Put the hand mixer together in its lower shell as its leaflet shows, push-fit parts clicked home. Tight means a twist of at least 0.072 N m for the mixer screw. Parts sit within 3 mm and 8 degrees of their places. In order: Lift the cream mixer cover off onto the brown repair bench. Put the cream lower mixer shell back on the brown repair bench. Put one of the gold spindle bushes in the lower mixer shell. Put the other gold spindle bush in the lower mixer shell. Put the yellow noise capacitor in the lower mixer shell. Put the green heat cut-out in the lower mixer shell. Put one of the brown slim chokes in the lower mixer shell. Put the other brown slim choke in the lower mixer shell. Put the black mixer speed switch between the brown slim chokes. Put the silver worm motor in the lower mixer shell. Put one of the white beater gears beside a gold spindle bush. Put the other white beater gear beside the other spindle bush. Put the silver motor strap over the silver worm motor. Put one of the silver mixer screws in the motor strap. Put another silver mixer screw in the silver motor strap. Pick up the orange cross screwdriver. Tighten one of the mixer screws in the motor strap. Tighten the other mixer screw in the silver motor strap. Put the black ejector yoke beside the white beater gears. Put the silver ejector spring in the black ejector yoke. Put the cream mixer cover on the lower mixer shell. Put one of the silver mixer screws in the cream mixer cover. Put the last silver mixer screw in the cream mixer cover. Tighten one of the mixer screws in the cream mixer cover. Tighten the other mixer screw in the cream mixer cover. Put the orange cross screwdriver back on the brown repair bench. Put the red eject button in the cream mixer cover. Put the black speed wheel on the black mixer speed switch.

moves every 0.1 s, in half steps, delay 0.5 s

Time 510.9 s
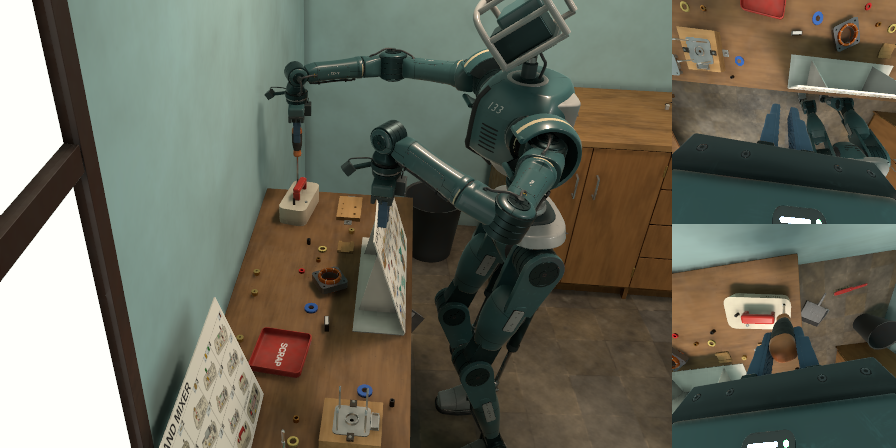C534 R476760747500600501505499600028e548706764 L533727580500600500521500598013e590693538

R498508501501564502500
R501508502501566502500
R500500500500480500500
hold
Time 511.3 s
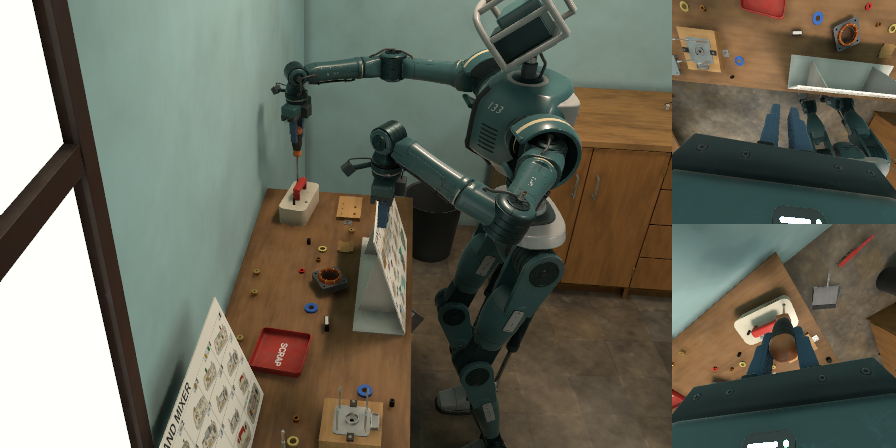C534 R475761746500600501550499586028e548706764 L533727580500600500521500598013e590693538

R500500500499484498500
hold
hold
R500494500
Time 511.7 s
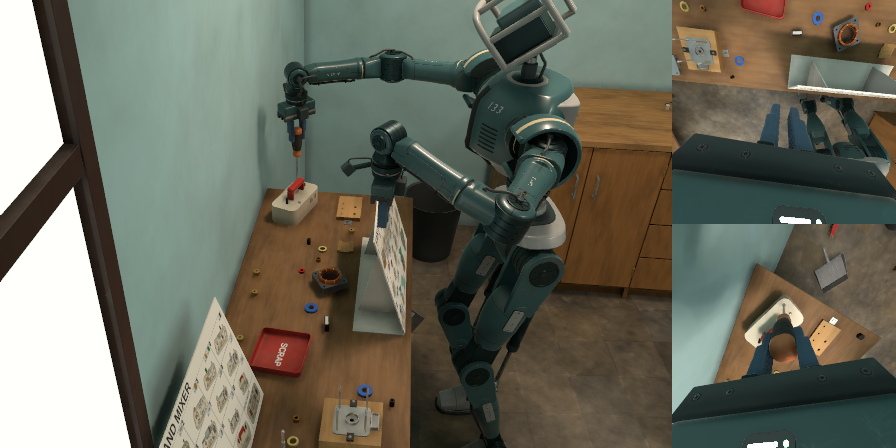C534 R475761746499600501585500553028e548707764 L533727580500600500521500598013e590693538

R500490500499492498500
R500488500499454498500
R503492501501412497500
R503496501501392497500
R501498502501398497500
